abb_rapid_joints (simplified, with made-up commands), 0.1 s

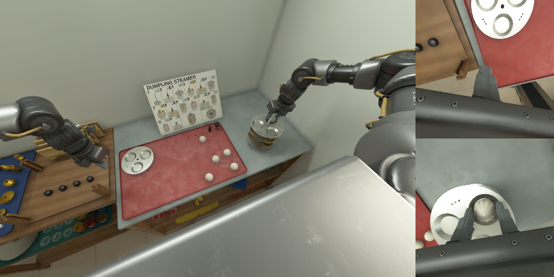R joints 95 67 -119 91 -56 -6 -52, 504 -554 166, 20 -5 -98, -26 -97 0, 39. L joints 96 34 -116 100 -67 1 -55, 521 267 186, 0 0 -100, -50 -87 0, 0. Torso joints 858. Base. Head -22 54. Camera 119 -28 744, 54 -22 -81, -37 -93 0
T_ROB_R: MoveAbsJ [95.0,67.0,-119.3,90.5,-56.1,-5.6,-51.7], v10, fine, tool0;
T_ROB_R: g_MoveTo 39.5;
T_ROB_L: MoveAbsJ [95.7,33.7,-115.8,99.6,-66.8,1.3,-55.0], v10, fine, tool0;
T_ROB_L: g_MoveTo 0.0;
Set_torso [858.1];
Set_base [0.0,0.0,0.0];
Set_head [-21.9,54.3];

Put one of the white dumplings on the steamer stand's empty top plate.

T_ROB_R: MoveAbsJ [94.6,67.0,-119.3,90.7,-55.7,-5.9,-51.6], v30, fine, tool0;
T_ROB_R: g_MoveTo 34.6;
T_ROB_L: MoveAbsJ [95.8,33.7,-115.8,99.6,-66.9,1.3,-54.9], v10, fine, tool0;
T_ROB_L: g_MoveTo 0.5;
Set_base [-0.2,-0.1,0.0];
Set_head [-22.0,54.3];
